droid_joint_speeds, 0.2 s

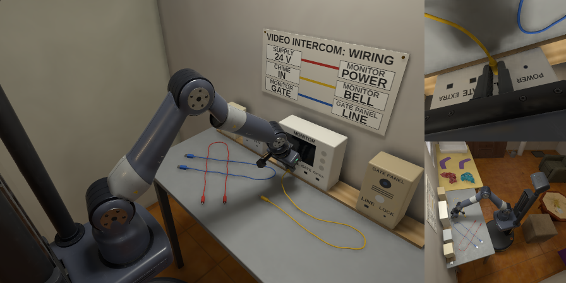R joints 14 52 74 13 27 -23, 674 -126 61, 47 -1 -88, 1 100 -1, 11. Torso joints 472. Base. Camera -36 -611 768, 49 66 -56, 77 -64 -8

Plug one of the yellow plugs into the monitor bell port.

[-0.02, 0.08, -0.16, -0.05, 0.08, 0.07, 1.00, 0.000, 0.000, 0.000, 0.00]
